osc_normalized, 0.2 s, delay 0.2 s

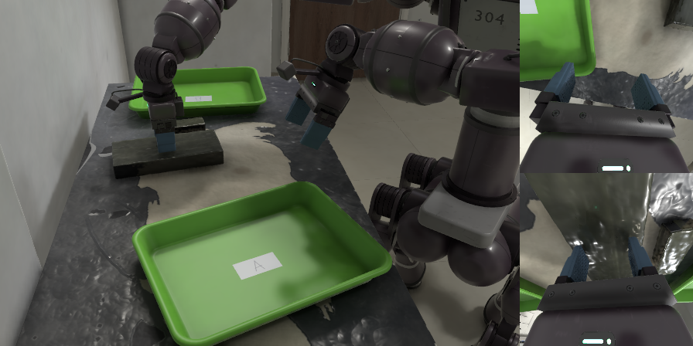R 633 -570 57, -1 -1 -100, -59 -81 1, 64. L 556 -251 153, 35 -29 -89, -63 -77 0, 91. Camera 1261 183 579, -67 -51 -54, -61 79 0

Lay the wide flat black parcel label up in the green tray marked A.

[-0.004, -0.002, -0.028, 0.000, 0.000, 0.000, -0.37, 0.000, 0.000, 0.000, 0.000, 0.000, 0.000, -0.94]
